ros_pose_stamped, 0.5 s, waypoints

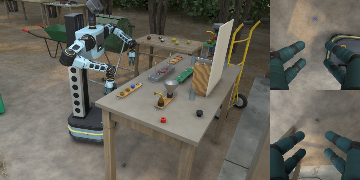R 306 -356 683, 0 0 -100, 43 90 0, 34, tips 18 -25 131, 19 25 131, -19 26 131, -19 -26 131. L 318 387 681, 0 0 -100, 8 -100 0, 33, tips 19 25 131, 19 -25 131, -19 -25 131, -19 25 131. Base. Camera 738 -1750 1481, -15 88 -46, 98 19 3
right_pose: {position: {x: 0.3055, y: -0.3556, z: 0.6832}, orientation: {x: 0.221, y: 0.975, z: 0.000, w: 0.002}}
right_gripper: {position: 0.0344}
right_thumb: {thumb_x: 0.0182, thumb_y: -0.0254, thumb_z: 0.1314}
right_index: {index_x: 0.0186, index_y: 0.0253, index_z: 0.1310}
right_middle: {middle_x: -0.0186, middle_y: 0.0255, middle_z: 0.1313}
right_ring: {ring_x: -0.0186, ring_y: -0.0256, ring_z: 0.1312}
left_pose: {position: {x: 0.3181, y: 0.3870, z: 0.6811}, orientation: {x: -0.999, y: -0.039, z: 0.000, w: 0.000}}
left_gripper: {position: 0.0335}
left_thumb: {thumb_x: 0.0187, thumb_y: 0.0247, thumb_z: 0.1311}
left_index: {index_x: 0.0186, index_y: -0.0250, index_z: 0.1310}
left_middle: {middle_x: -0.0186, middle_y: -0.0248, middle_z: 0.1310}
left_ring: {ring_x: -0.0186, ring_y: 0.0247, ring_z: 0.1311}
base: {forward: 0.0000, left: 0.0000, turn_left: 0.000}

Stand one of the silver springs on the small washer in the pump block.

right_pose: {position: {x: 0.3058, y: -0.3554, z: 0.5592}, orientation: {x: 0.221, y: 0.975, z: 0.000, w: 0.002}}
right_gripper: {position: 0.0342}
right_thumb: {thumb_x: 0.0182, thumb_y: -0.0256, thumb_z: 0.1305}
right_index: {index_x: 0.0186, index_y: 0.0259, index_z: 0.1309}
right_middle: {middle_x: -0.0186, middle_y: 0.0252, middle_z: 0.1312}
right_ring: {ring_x: -0.0186, ring_y: -0.0257, ring_z: 0.1312}
left_pose: {position: {x: 0.3186, y: 0.3869, z: 0.5577}, orientation: {x: -0.999, y: -0.039, z: -0.001, w: 0.000}}
left_thumb: {thumb_x: 0.0187, thumb_y: 0.0248, thumb_z: 0.1311}
left_index: {index_x: 0.0186, index_y: -0.0250, index_z: 0.1309}
left_middle: {middle_x: -0.0186, middle_y: -0.0241, middle_z: 0.1310}
left_ring: {ring_x: -0.0186, ring_y: 0.0251, ring_z: 0.1311}
base: {forward: 0.0001, left: 0.0002, turn_left: 0.000}
